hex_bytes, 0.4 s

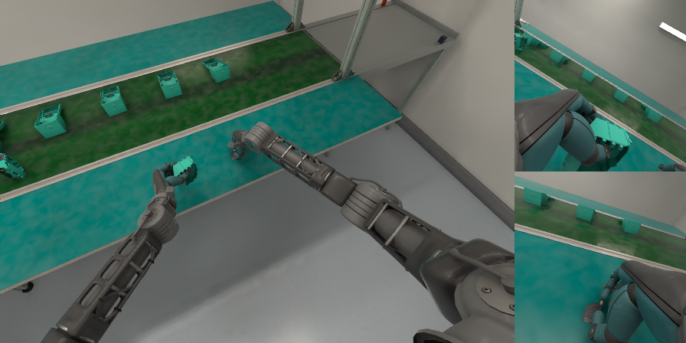R -85 734 533, -27 96 -9, -25 2 97, 10, tips 18 29 107, 18 65 108, 7 44 74, -10 40 66. L -235 627 393, 46 46 76, 86 -1 -51, 20, tips 15 -29 124, 21 -62 125, 3 -64 125, -13 -68 121. Base. Camera 745, 0 85 52, 100 0 0

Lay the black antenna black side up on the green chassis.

800800800800800800FF97FA8217FF8007AD802800800800800800800800800800800800800F3B800800800800800800800800800800800800800800800
